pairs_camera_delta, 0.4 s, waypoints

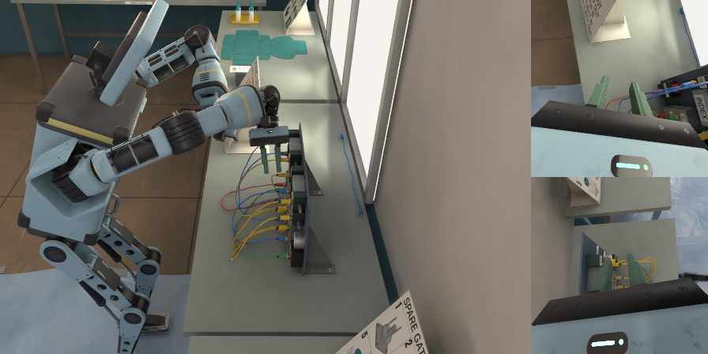R 21 -23 1447, 11 99 -2, -98 11 -16, 26. L -127 -146 1793, 23 25 94, 93 23 -29, 37. Base. Camera 1218, 1 -80 -61

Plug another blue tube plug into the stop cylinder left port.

R: position x=+1 y=+0 z=+1 rotation rx=+0.0 ry=+0.0 rz=+0.0 | L: position x=+1 y=+0 z=+1 rotation rx=+0.0 ry=+0.0 rz=+0.0 | base forward=+17 left=+21 turn_left=+0.0
